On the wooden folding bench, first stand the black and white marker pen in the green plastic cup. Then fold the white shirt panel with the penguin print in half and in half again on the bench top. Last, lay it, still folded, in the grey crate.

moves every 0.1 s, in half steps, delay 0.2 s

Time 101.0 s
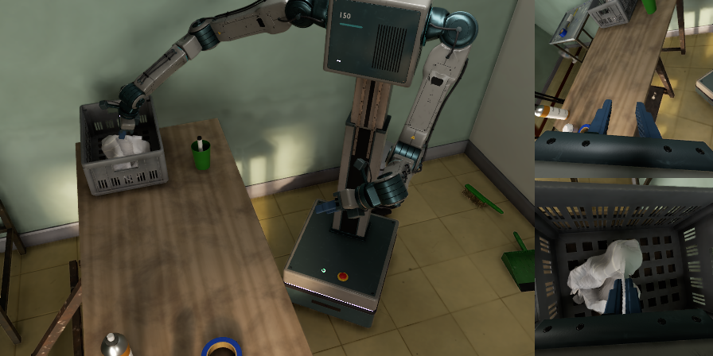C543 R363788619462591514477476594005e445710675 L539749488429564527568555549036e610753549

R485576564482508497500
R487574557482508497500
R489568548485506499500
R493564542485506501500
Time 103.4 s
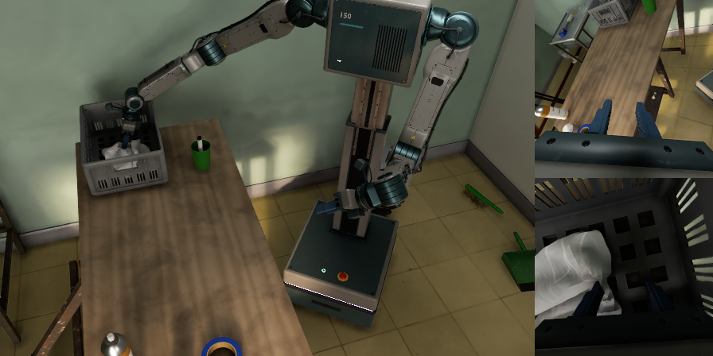C543 R354819650466594494485501599063e450723669 L539749488429564527568555549036e610753549

R508430487517500482500
R509412482521500474500
R509394478522500470500
R511386477520500466500
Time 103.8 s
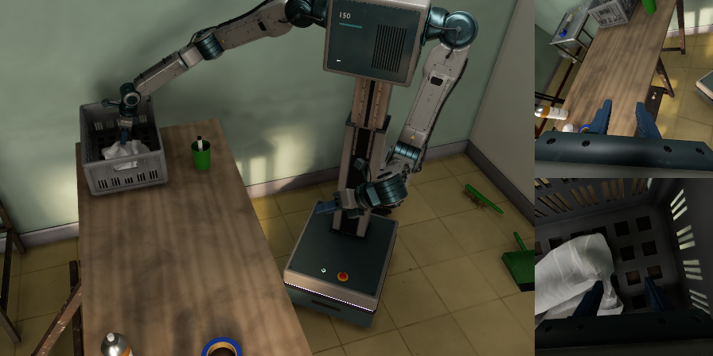C543 R354812649472596500485496599063e448718672 L539749489429564527568555549036e610753549

R511382477518500466500
R513378477515500468500
R513378477514502472500
R513380477513504477500
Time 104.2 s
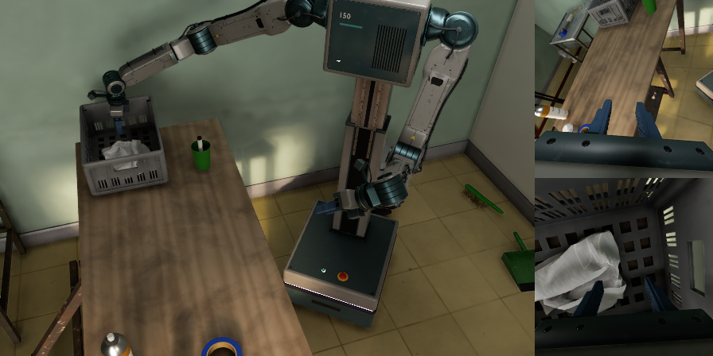C543 R355796645488599511483487598063e442711667 L539749488429564527568555549036e610753549

R513394477511506482500
R513410481508506487500
R511438488506504492500
R508460493
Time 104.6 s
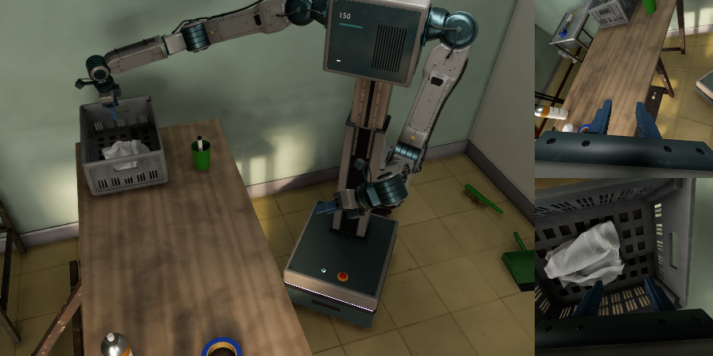C543 R356773640506598520482481597063e438705660 L539749488429564527568555549036e610753549

R506480498
hold
hold
hold
